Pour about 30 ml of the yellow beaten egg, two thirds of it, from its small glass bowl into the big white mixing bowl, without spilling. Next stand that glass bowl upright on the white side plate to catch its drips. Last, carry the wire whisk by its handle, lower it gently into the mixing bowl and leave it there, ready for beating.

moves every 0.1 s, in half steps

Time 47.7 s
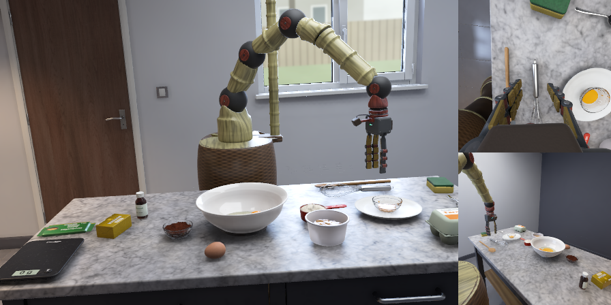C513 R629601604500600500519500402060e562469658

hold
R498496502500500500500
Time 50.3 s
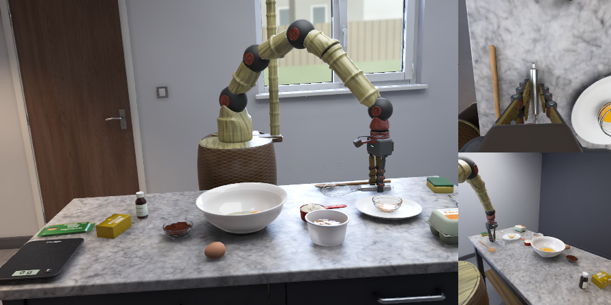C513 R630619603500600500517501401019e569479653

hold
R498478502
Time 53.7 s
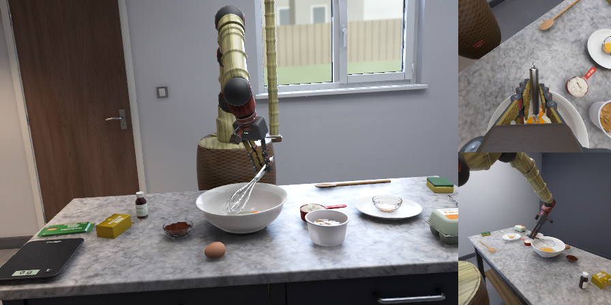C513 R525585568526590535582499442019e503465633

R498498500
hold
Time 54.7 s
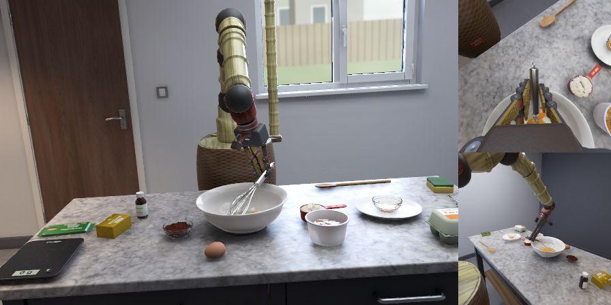C513 R525591568525590536582500442019e504468631

R498524504
R498514504
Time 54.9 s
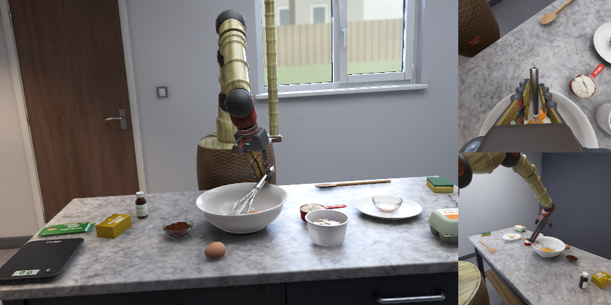C513 R525593568525590536582500442019e504469630

R498508504
R498508504
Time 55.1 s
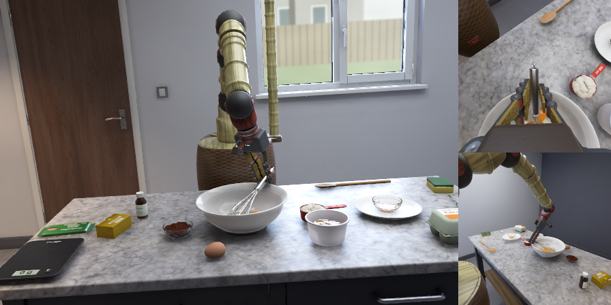C513 R525594569525590535582500442019e504469630

hold
hold
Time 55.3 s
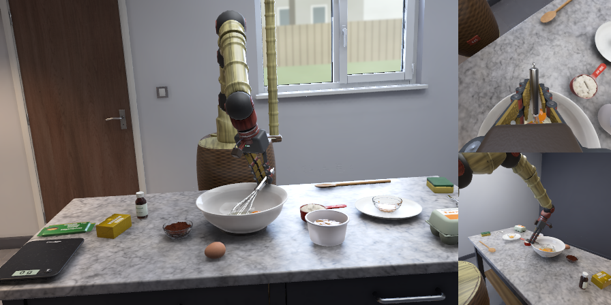C513 R525595569525590535582500442019e504470630

hold
hold
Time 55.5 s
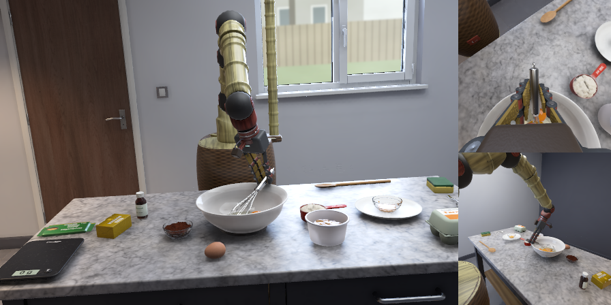C513 R525595569525590535582500442019e504470629

hold
hold
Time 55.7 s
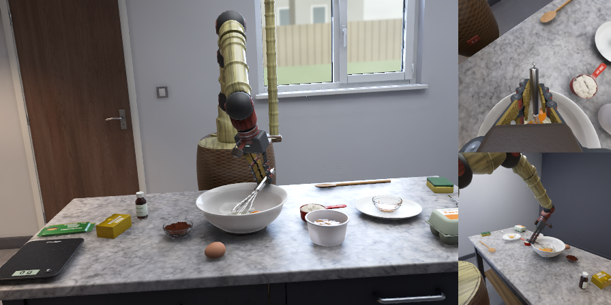C513 R525595569525590535582500442019e504470629

hold
R498498502502500500525
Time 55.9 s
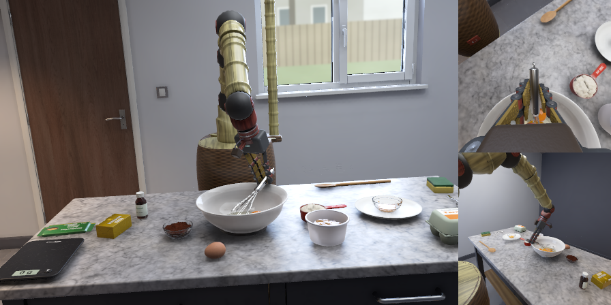C513 R525595569525590535582500442019e504470629

hold
hold
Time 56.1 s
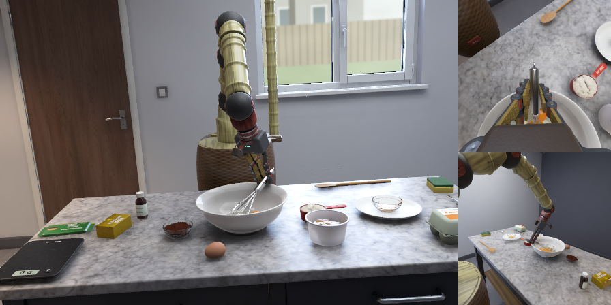C513 R525595569525590536582500442019e504470629

hold
hold
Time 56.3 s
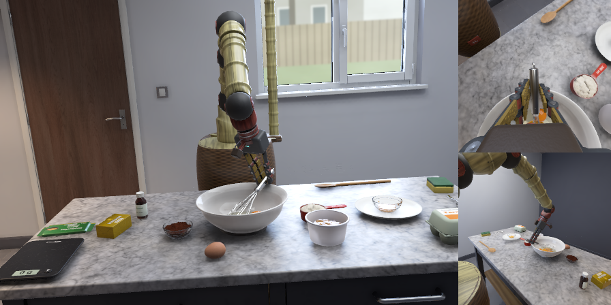C513 R525595569525590536582500442025e504470629

hold
hold
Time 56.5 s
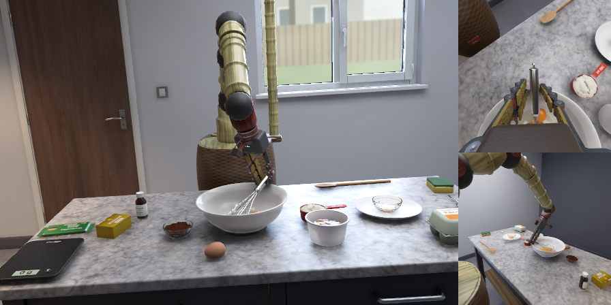C513 R525595568525590536582500442041e504470629

hold
R498496502
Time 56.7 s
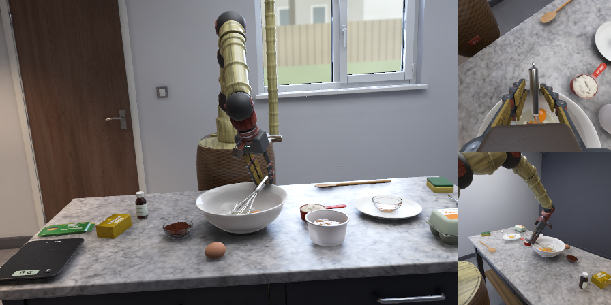C513 R525595568525590536582501442042e504470629

R494486499
R491472493498500500506
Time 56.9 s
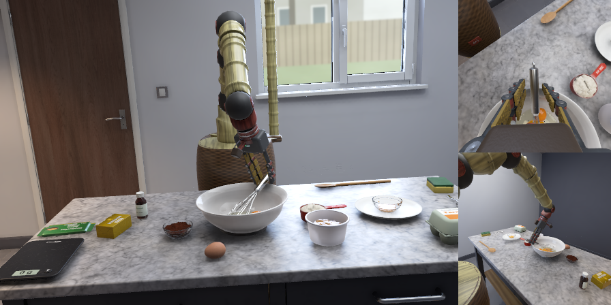C513 R525594568525590536582501442044e504470629

R486446485
R482426482500500500515
